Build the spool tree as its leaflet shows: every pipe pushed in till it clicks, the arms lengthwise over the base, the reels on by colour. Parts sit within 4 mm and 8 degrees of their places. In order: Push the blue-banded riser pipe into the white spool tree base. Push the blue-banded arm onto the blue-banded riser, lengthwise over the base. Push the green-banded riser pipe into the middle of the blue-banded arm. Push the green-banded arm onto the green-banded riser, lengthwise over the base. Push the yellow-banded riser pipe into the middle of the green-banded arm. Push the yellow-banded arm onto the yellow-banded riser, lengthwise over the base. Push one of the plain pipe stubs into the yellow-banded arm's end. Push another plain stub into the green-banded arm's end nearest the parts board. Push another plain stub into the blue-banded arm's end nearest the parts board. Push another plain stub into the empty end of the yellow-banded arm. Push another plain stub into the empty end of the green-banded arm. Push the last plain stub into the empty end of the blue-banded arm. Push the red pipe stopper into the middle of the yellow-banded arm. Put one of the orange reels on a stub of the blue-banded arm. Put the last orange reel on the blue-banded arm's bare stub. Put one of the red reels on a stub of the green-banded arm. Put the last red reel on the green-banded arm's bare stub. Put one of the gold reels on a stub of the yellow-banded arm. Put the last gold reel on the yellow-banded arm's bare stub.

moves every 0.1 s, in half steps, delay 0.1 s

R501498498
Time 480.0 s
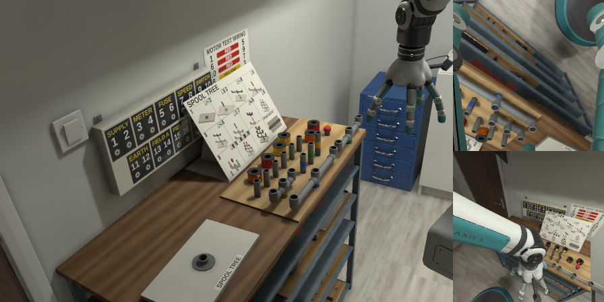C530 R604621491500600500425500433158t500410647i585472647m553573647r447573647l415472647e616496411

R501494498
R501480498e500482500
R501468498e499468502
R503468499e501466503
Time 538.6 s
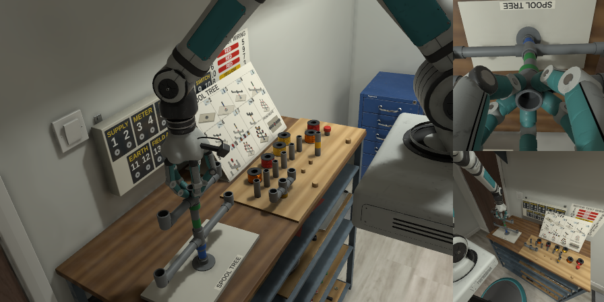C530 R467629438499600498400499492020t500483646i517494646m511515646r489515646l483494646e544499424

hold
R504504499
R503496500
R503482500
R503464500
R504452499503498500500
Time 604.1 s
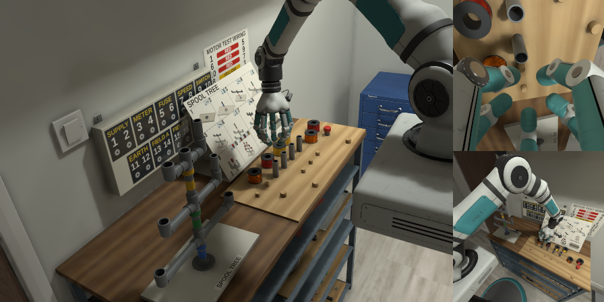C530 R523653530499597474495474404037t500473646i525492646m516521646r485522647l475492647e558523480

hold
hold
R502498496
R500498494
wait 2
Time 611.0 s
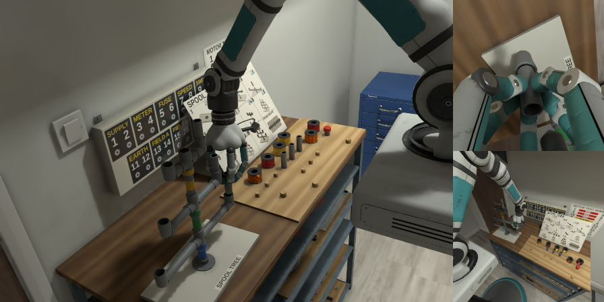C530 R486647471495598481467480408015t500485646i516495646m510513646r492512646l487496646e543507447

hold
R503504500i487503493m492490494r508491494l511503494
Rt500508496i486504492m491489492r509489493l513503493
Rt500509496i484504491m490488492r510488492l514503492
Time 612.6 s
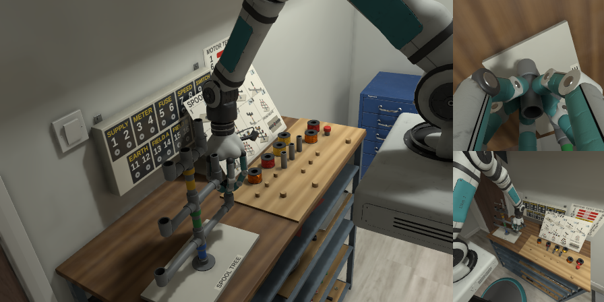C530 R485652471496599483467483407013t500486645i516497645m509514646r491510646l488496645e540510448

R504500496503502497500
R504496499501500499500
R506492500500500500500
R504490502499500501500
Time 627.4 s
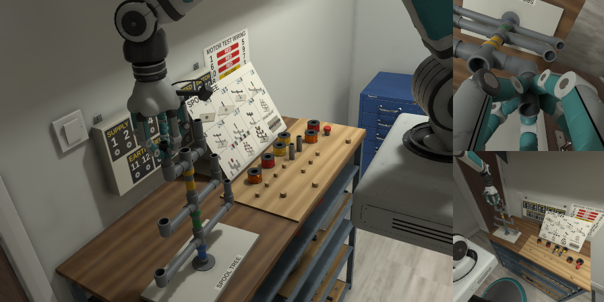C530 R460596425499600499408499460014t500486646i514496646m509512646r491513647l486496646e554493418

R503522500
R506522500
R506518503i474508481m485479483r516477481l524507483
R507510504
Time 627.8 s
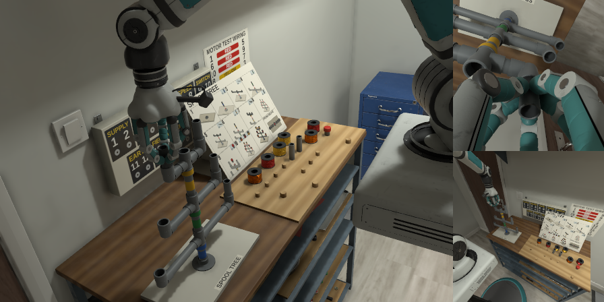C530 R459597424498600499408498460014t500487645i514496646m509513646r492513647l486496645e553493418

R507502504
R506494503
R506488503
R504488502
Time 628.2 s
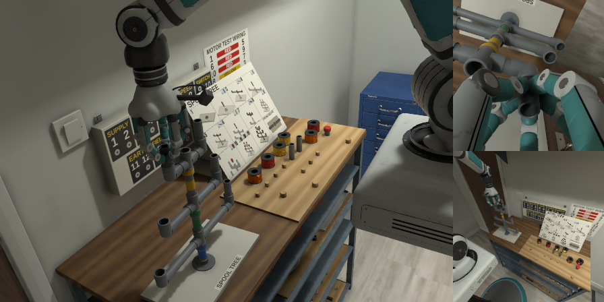C530 R460597425499600499408499460014t500486645i513495646m509512646r492513647l486495646e554493418

hold
hold
Rt500509495i486505492m492489493r508488492l513505493
Rt500501500i499500500m500500501r501500500l501500500
Rt500499500i501500500m500501500r500501500l500500499
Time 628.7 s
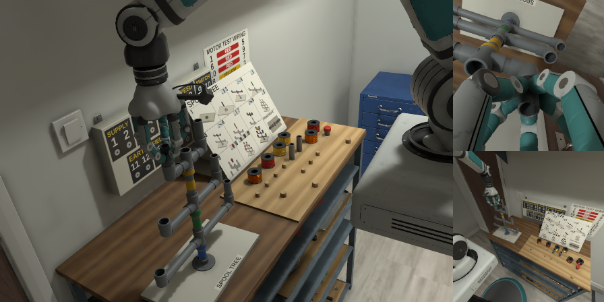C530 R460596425499600499408499460015t500485646i514495647m509513646r491514647l485495647e554493418

Rm500500499l500500499
Rt500500499i500500499m500500499r500500499l500500499
Rt500499499i500500499m501500499l500500499
Rt500498499i502499499m502502499r499501499l498499499
Rt500498499r498501499
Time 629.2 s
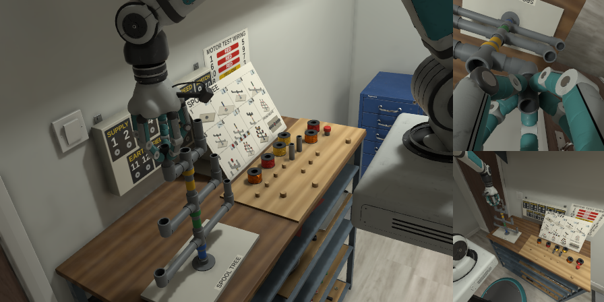C530 R460595425499600499408499460020t500483645i516494646m511515646r490515647l484494646e554493418

Rt500499500m501501500
Ri501500500r499501500
Rt500499501i502500501l499500501
Rt500498501
Rm500500501l499500501
Ri501500500
Rr499500500
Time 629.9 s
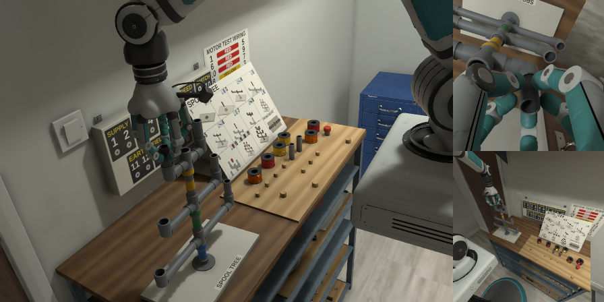C530 R460596425499600499408499460024t500480646i519494647m512516647r489516646l481493646e554493418

R503490500t500496500i504499500m502503500r497503500l496499500
R503476500t500493500i506498500m504505500r496505500l494499500
R507464502
R513458505l496499500
R531464509500502500500
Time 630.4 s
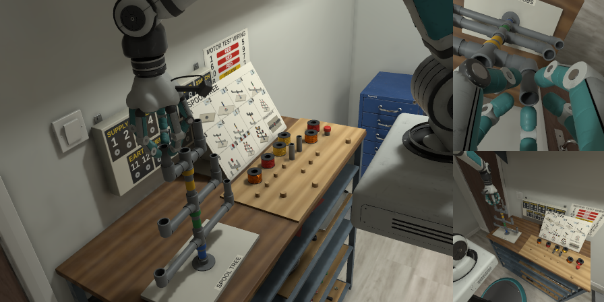C530 R460590425499600499408499460035t500474646i524492647m515520647r485520646l476492646e557491418

R553482516500506500500i501500500
R576500522500510503500
R593508528500512503500
R599514535500516503500
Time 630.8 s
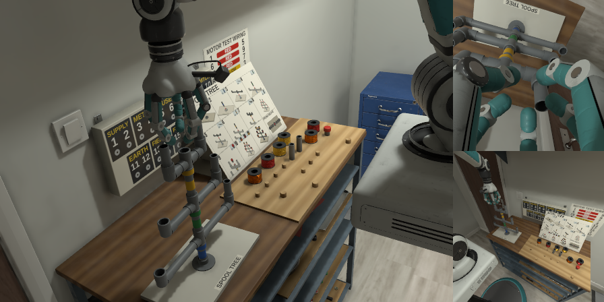C530 R473588429498600499406498465037t500473646i525492647m516521647r485521646l475492646e571487418

R595522545501518504500
R586528556503520503500
R577532565501522501500
R569536573500522503500
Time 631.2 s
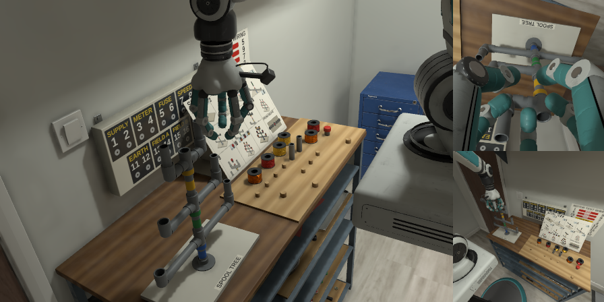C530 R492593439495600501402495479037t500473646i525492647m516521647r485521646l475492646e585485417

R558540580501524504500
R551542584504526504500
R546544586504526504500
R540546589503526506500
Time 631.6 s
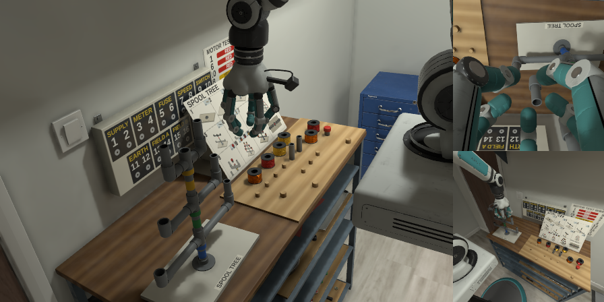C530 R504603457491600503400491497037t500473646i525492647m516521647r485521646l475492646e586484418

R536546590503526506500
R534546592501526504500
R534544592503528506500
R534544592503528506500
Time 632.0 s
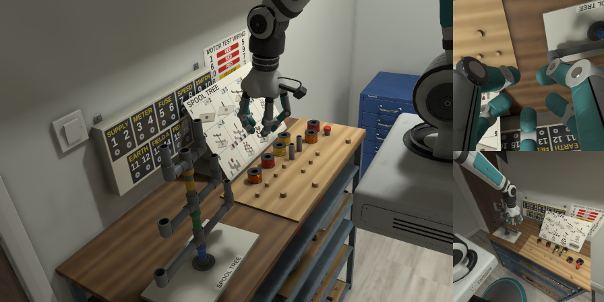C530 R513614479487599505403487520037t500473646i525492647m516521647r485521646l475492646e580486425

R534546592503528506500
R534546592504528504500
R533546590504528504500
R533546590503526506500
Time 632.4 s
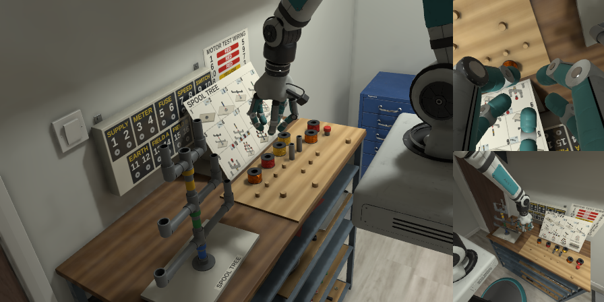C530 R519623496486599509409483537037t500473646i525492647m516521647r485521646l475492646e574489438

R533546590503526506500
R533546590503526506500
R533546590504524504500
R534546592504522504500
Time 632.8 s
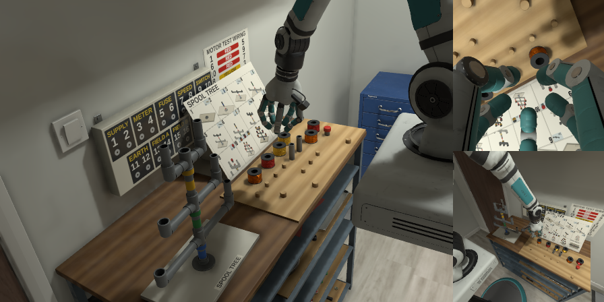C530 R526634516484598513418479554037t500473646i525492647m516521647r485521646l475492646e570496453

R533544590503522506500
R533544590501520504500
R534546589503520503500
R531544583503518503500
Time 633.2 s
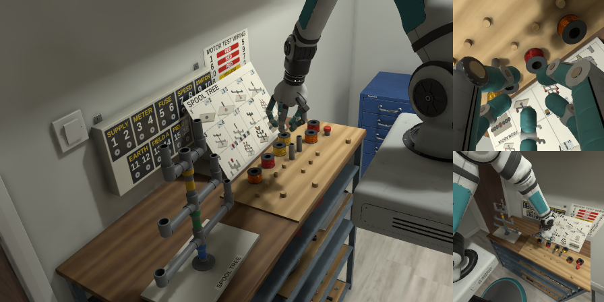C530 R534644537483597516429476566037t500473646i525492647m516521647r485521646l475492646e570506468

R527538576503514503500
R524530560503510503500
R517520542501506501500
R509510521
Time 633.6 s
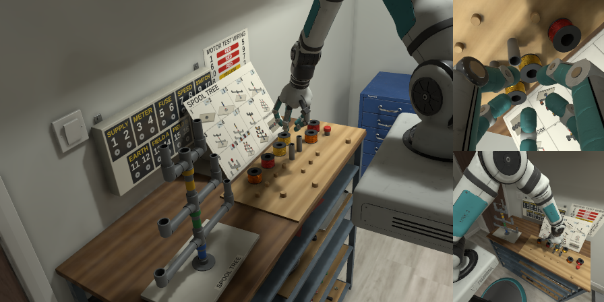C530 R539652552482597519436474572037t500473646i525492647m516521647r485521646l475492646e571514478

R504504507
hold
hold
R500496497
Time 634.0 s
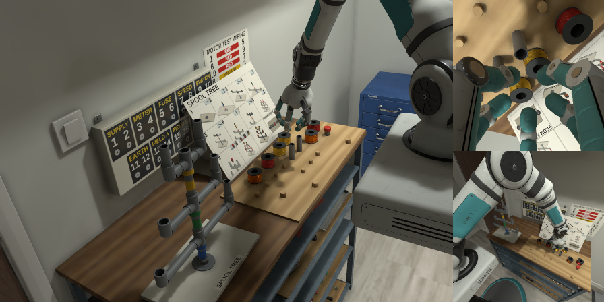C530 R540653554483597519436474573037t500473646i525492647m516521647r485521646l475492646e571515479

hold
hold
R499498496
hold
hold
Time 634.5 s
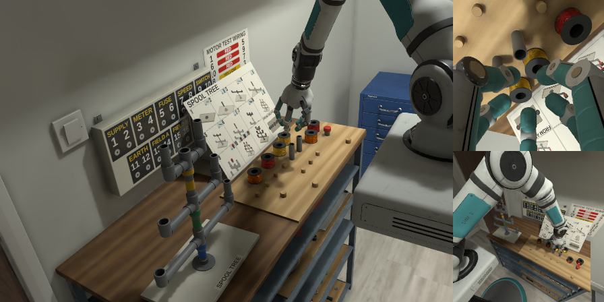C530 R540653554483597519436474573037t500473646i525492647m516521647r485521646l475492646e571515479

hold
R500510497
R500528497
R502550496
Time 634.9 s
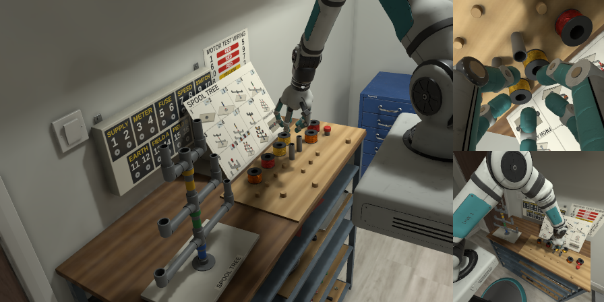C530 R539656554483597519436474573037t500473646i525492647m516521647r485521646l475492646e571517480

R503566494
R502570496
R502564496
R502548496
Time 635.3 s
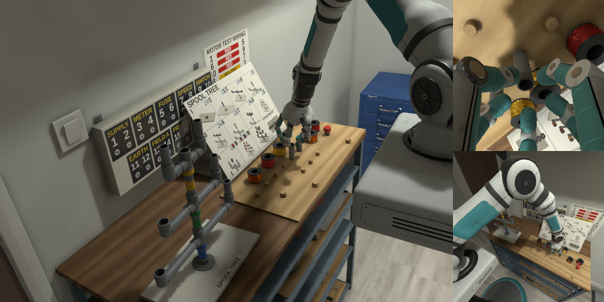C530 R539671553483597519436475573037t500473646i525492647m516521647r485521646l475492646e569526486

R501534499
R501516499
hold
hold
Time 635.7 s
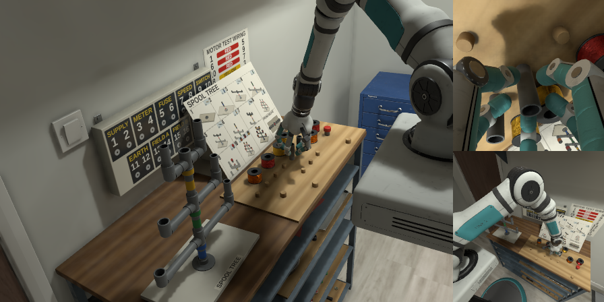C530 R540676553483597519436474573037t500473646i525492647m516521647r485521646l475492646e568530488

Rt500501500i498501500m498498500r501499500l501500500
Rt500504500i495502500m496496500r503496500l504501500
hold
Rt500504500i495501499m497495499r503496500l504501500
Rt500504500i495501499m497495499r503496500l504501500
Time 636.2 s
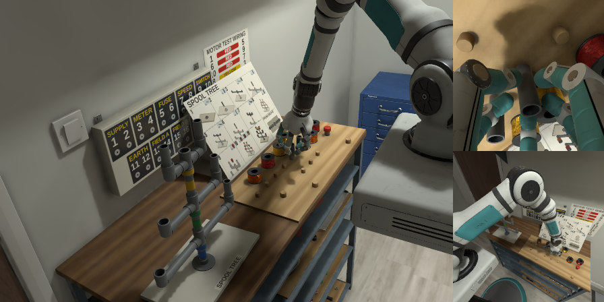C530 R540676553483597519436474573027t500478646i520494646m512516647r488517646l478493646e568530488

Rt500504500i495501500m497495500r503496500l504501500
Rt500504500r503496500l504502500
Rt500504500i496501500m497496500r503496500l504502500
Rt500504500i495502500m497496500r503496500l505502500
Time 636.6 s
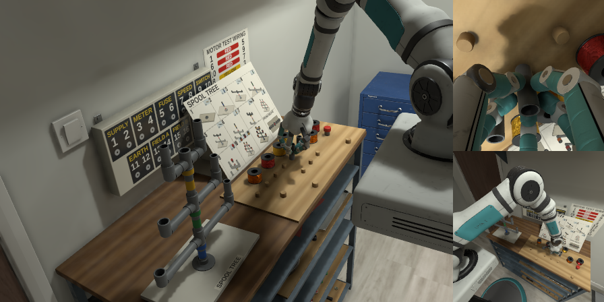C530 R540676553483597519436474573018t500482646i516495647m509513647r490514647l482494647e568530488

Rt500499500i495502500m499499500r500499500l505501500
Rt500502499i496501498m497496497r503496497l504501498
Rt500507496i491503493m493491493r506491493l509503494
Rt500511494i486505490m490487490r509487490l514505490
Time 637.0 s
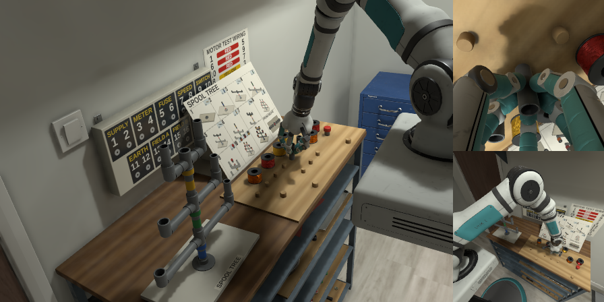C530 R540676553483597519436474573015t500482646i515495647m508511647r491512646l483495647e568530488

Ri485505491r509488492l515505491
R501496499i486505492m492488492l514504492
R501484499i486504492r508489493
R500470497t500510495l514503492
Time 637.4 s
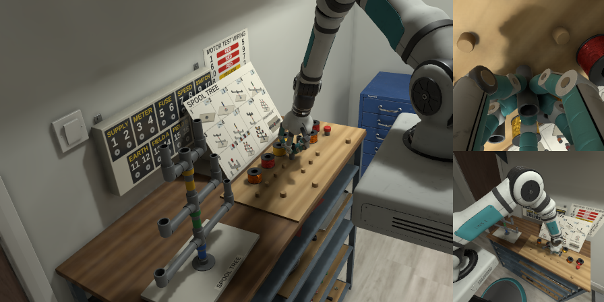C530 R540675553483597519436474573014t500483646i514496646m508511646r492512646l484495646e568529488

R499454496500502500500
R496444490500504500500
R490440471500506500500
R480440450500510500500
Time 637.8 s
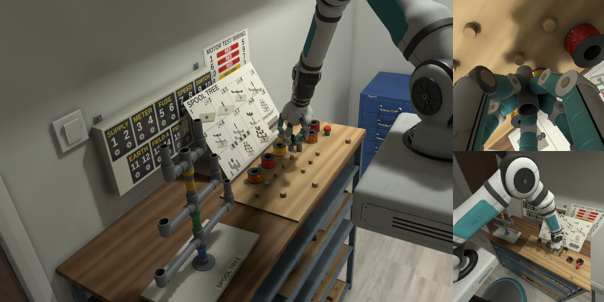C530 R538662549483597520439474575014t500483646i514496646m508511646r492511646l484495646e569520482

R472448427500512500500
R466458411500514500500
R462466404499516499500
R462468404497516500500
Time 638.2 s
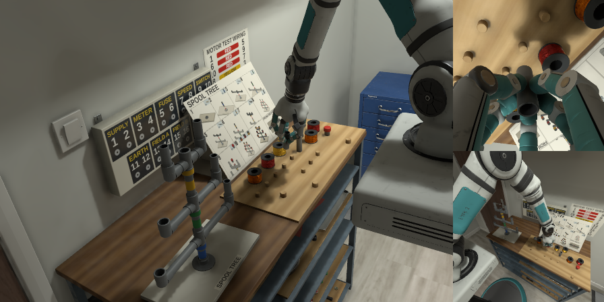C530 R530653530486597521448475581014t500483646i514496646m508511646r492511646l484495646e565508469

R463468406499518501500
R463468406499520501500
R462468404497520500500t500511494i486503492m492489492l514502492
R462468404497522500500
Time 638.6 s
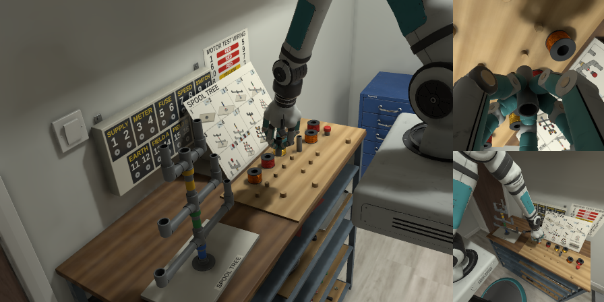C530 R523647512489597522458475587014t500483646i514496646m508511646r492511646l484495646e562500455

R463468406497522500500
R463470406497522500500
R463470406497524500500
R463470406499524501500
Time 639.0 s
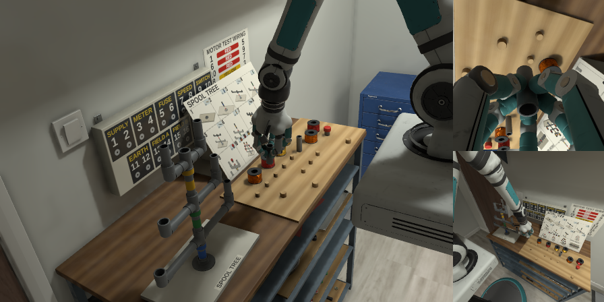C530 R514641491493597523474476593014t500483646i514495646m508510646r492511646l484494646e561494441

R463468406499524501500
R463468406497524500500
R463470406496526501500
R463470406496526501500
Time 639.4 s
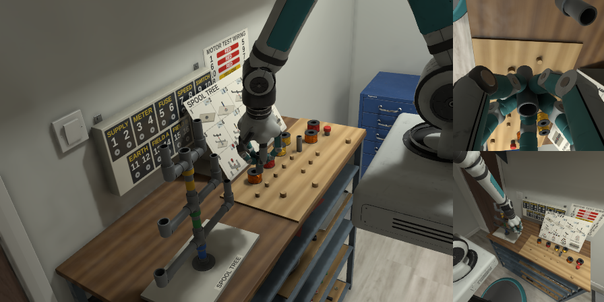C530 R504633467497597524494476597014t500483646i514495646m508510646r492511646l484494646e562491429

R463468408497524500500
R462468407497524500500
R462468407496524501500
R463470406496524501500t500512494i486502493m492490493r507489493l514503493
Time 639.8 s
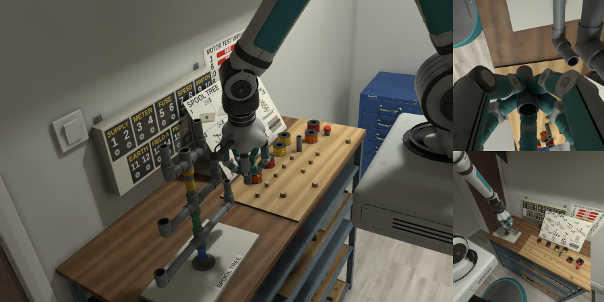C530 R497627449501597523509477597014t500483646i514495646m508510646r492511646l484494646e563490421

R462470407496524501500
R462468407497522500500
R462468407497522500500
R462468407497522500500
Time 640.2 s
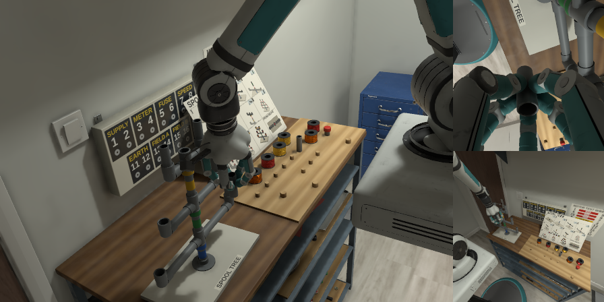C530 R488620428504597522525478594014t500483646i514495646m508511646r492511646l484494646e561490415

R457470411496520498500
R450470415496518501500
R436472426496518501500
R424474440497516500500
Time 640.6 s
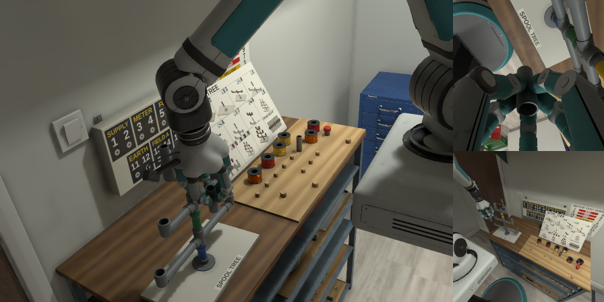C530 R477614409507598519539479590014t500483646i514495646m508511646r492511646l484494646e554493409

R410480466497514500500t500513492m493489493r507489493l514503492
R404486489499514501500
R415494506499512501500
R434498518499508501500
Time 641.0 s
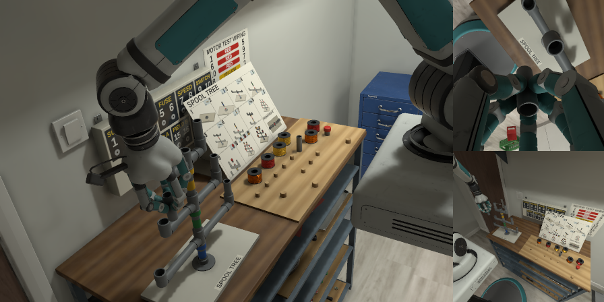C530 R456611405510598518548480586014t500483646i514495646m508511646r492511646l484494646e540502407

R465502533
R490506542
R506506541
R515506533
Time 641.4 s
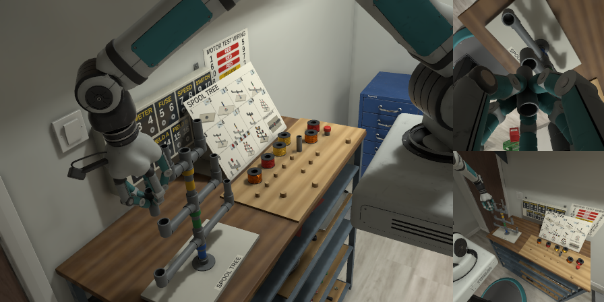C530 R452613413510598517549480585014t500483646i514495646m508511646r492511646l484494646e536504410

R512504516
R507500504
hold
R503498500500502500500
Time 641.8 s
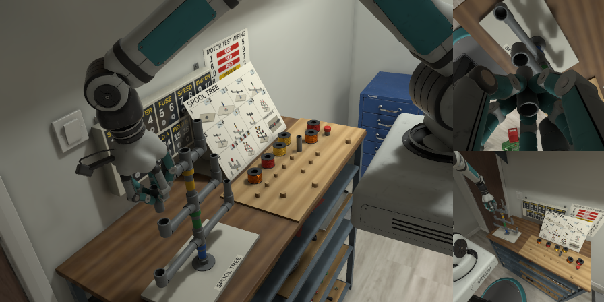C530 R453613415509598517549480585014t500483646i514495646m508511646r492511646l484494646e537504411

hold
hold
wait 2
R506498503
hold
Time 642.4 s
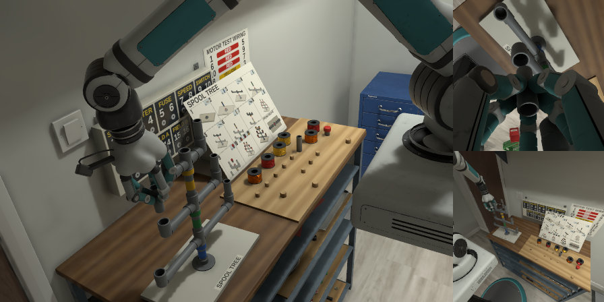C530 R453614415510598517550480585014t500483646i514495646m508511646r492511646l484494646e537504411

R506498503
hold
Ri486504492r506489493
hold
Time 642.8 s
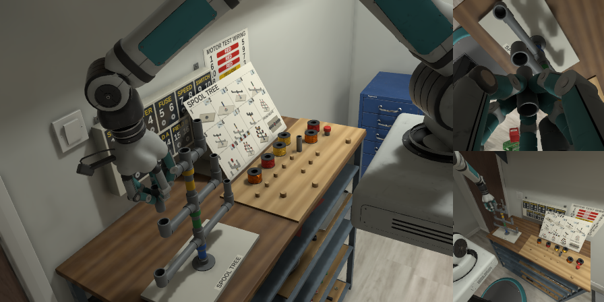C530 R453614415510598517550481585014t500483646i514495646m508511646r491511646l484494646e537503411

R504502499
R504514496503500500500
R503526494
R502530496i486503492m494490494
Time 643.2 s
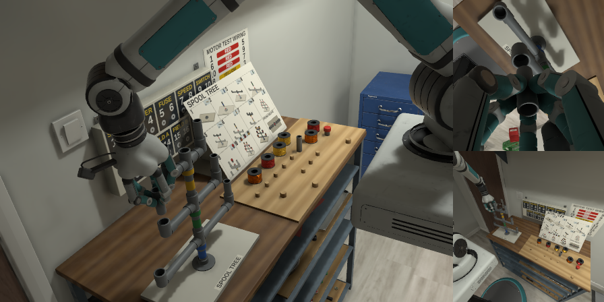C530 R453617415510598518550479584014t500483646i514495646m508511646r491511646l484494646e536505410

R501526499
R504520502
R506512500
hold
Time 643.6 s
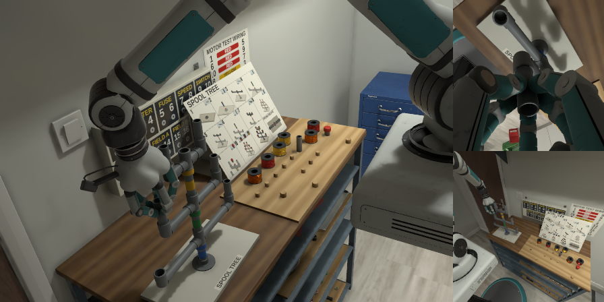C530 R453622414510598518550479584014t500483646i514495646m508511646r491511646l484495646e534506410

hold
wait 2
R503504503t500515491i483504490m492487491r509487491l517504490
R503510503499500501500t500520488i477506485m487481486r513481486l523506485
R504512502496500501500t500520487i476506484m487481485r513480485l524506484
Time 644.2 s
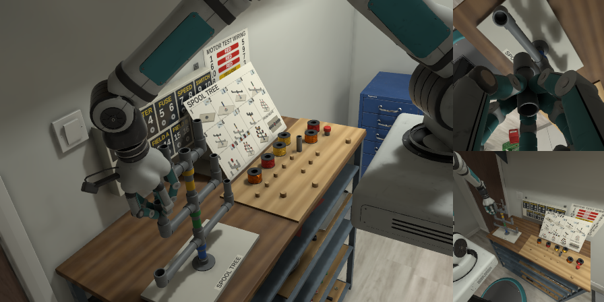C530 R453623415510598518550480584013t500483646i514495646m508511646r492511646l484495646e533507410

R506512503494500503500m487481485
R506512503r513481485
R506512503497502503500
R506516503
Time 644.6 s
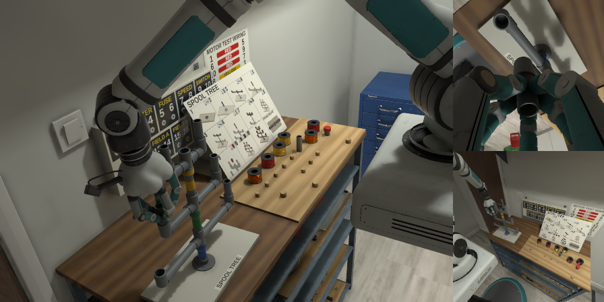C530 R453625415508598515550483585013t500484645i514496646m508510646r492511646l485495646e533507411

R504518504496500501500
R506520503
R507516504t500517490i476507483m485479482r515479483l524507484
R507510504
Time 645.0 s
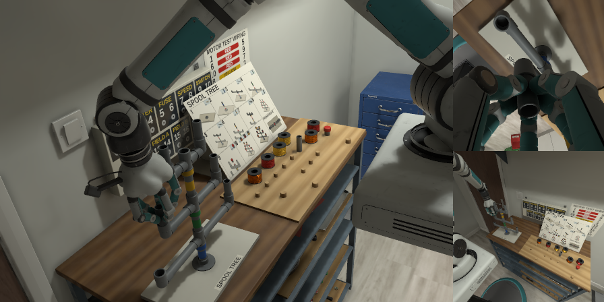C530 R453626414508598515550483585013t500484645i514496646m508511646r492511646l485496645e533507411

R506504503499500501500
R504498502500500500500
R503494500
R503492500500500500500
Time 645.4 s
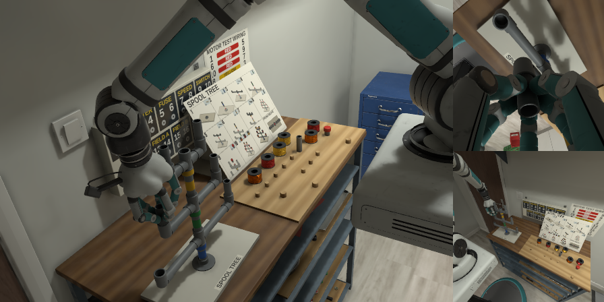C530 R453625415509598516550481585013t500484645i514496646m508511646r492511646l485496646e533507411

R503488500503500500500
hold
hold
R500490497500500500500t500514492i480506487m488483486r512483486l520505487
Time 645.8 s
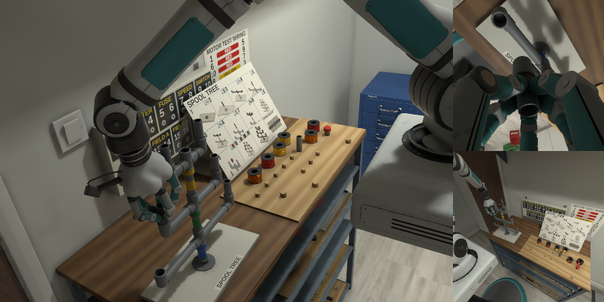C530 R453625415509598517550480584013t500484645i514496646m508511646r492512646l484496646e533507410

Rt500505498i492502496m495493496r505493496l508502496
Rt500499500i501500500m500500501r500500501l499500500
Rm500500499r500501500
R501492499t500499499i500500499m500500499r500500499
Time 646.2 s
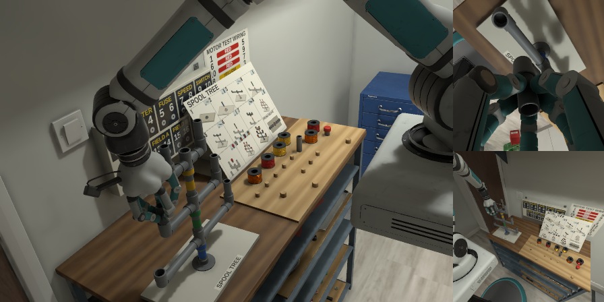C530 R453624415510598517550480584017t500482646i516496647m509513648r491513648l483496646e533507410

Ri500500499r500500498l500500499
Rt500498500i501499500m500500499l499499500
Ri501499499r500500499l499499499
Rt500499500
Rt500501500m500500499
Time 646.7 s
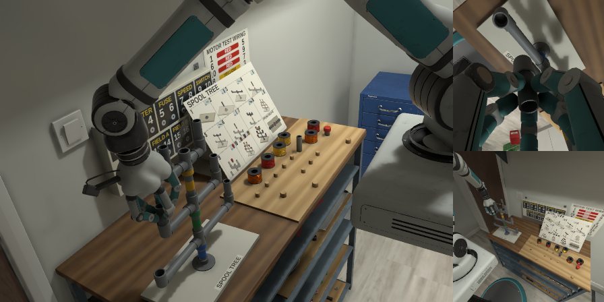C530 R453624414510598517550480584020t500481645i517495645m510514646r490515646l482495645e533507410

Rt500502500r500499499
hold
Rm499499499
Rt500499500i501500501m500500499r499500500
Rt500498500i502500501m501501500r499501500l498500501
Rr499501500
Ri501500500
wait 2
R503484500t500498500i503499500m502503500r498503500l498499500
